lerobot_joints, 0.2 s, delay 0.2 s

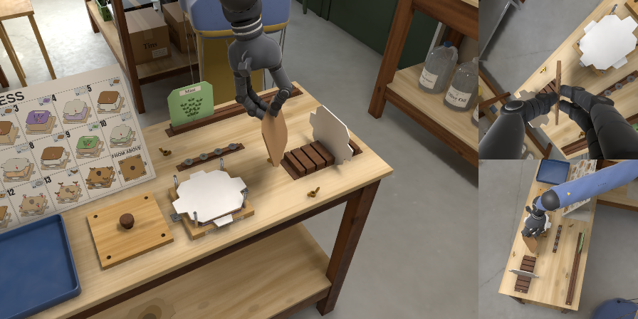R joints 125 28 -121 91 -58 29 -83, 884 -99 1084, 14 23 -96, -47 -84 -27, 0, tips 0 -11 176, 15 10 178, -15 10 178. Torso joints 603. Base. Camera 1571 -301 1626, -70 14 -70, 20 98 0
{"j1.pos": 125.0, "j2.pos": 27.6, "j3.pos": -121.0, "j4.pos": 90.9, "j5.pos": -58.5, "j6.pos": 29.1, "j7.pos": -83.2, "grip.pos": 0, "thumb_x.pos": 0.0, "thumb_y.pos": -11.2, "thumb_z.pos": 175.8, "index_x.pos": 15.2, "index_y.pos": 9.9, "index_z.pos": 177.5, "middle_x.pos": -15.2, "middle_y.pos": 10.1, "middle_z.pos": 177.8, "t1.pos": 603.4, "forward.pos": 0.0, "left.pos": 0.0, "turn_left.pos": 0.0}

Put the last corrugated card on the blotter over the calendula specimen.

{"j1.pos": 125.2, "j2.pos": 38.6, "j3.pos": -120.4, "j4.pos": 95.7, "j5.pos": -56.3, "j6.pos": 18.1, "j7.pos": -67.8, "grip.pos": 0, "thumb_x.pos": 0.0, "thumb_y.pos": 0.7, "thumb_z.pos": 169.9, "index_x.pos": 15.2, "index_y.pos": 1.0, "index_z.pos": 173.4, "middle_x.pos": -15.2, "middle_y.pos": 0.0, "middle_z.pos": 173.5, "t1.pos": 602.9, "forward.pos": 0.0, "left.pos": -0.1, "turn_left.pos": 0.0}
